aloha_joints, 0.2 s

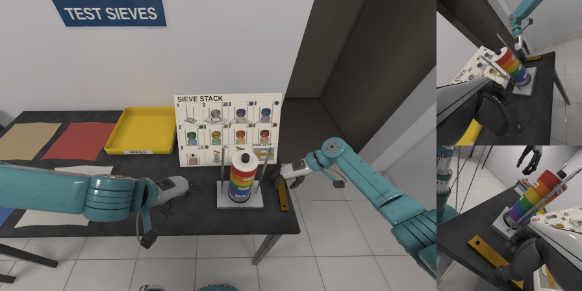R joints 38 32 -35 61 83 -74 -84, 474 -247 828, -1 3 -100, 8 100 3, 40, tips 15 19 125, 21 74 125, 4 74 125. L joints 78 50 -107 137 27 -59 66, 338 105 962, 0 0 -100, -78 63 0, 48, tips 15 -15 125, 21 -79 125, 4 -78 125. Torso joints 393. Base. Head 0 48. Camera 120 0 1447, 67 0 -74, 0 -100 0
[1.360, 0.866, -1.864, 2.394, 0.474, -1.038, 1.148, 0.50, 0.015, -0.015, 0.125, 0.021, -0.079, 0.125, 0.004, -0.078, 0.125, 0.659, 0.557, -0.613, 1.066, 1.442, -1.291, -1.468, 0.42, 0.015, 0.019, 0.125, 0.021, 0.074, 0.125, 0.004, 0.074, 0.125, 0.393, 0.000, 0.000, 0.000, 0.001, 0.839]

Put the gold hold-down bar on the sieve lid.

[1.360, 0.867, -1.864, 2.394, 0.474, -1.037, 1.148, 0.51, 0.015, -0.015, 0.125, 0.021, -0.079, 0.125, 0.004, -0.078, 0.125, 0.659, 0.532, -0.616, 1.006, 1.436, -1.270, -1.513, 0.42, 0.015, 0.019, 0.125, 0.021, 0.074, 0.126, 0.004, 0.074, 0.125, 0.393, 0.000, 0.000, 0.000, 0.000, 0.839]
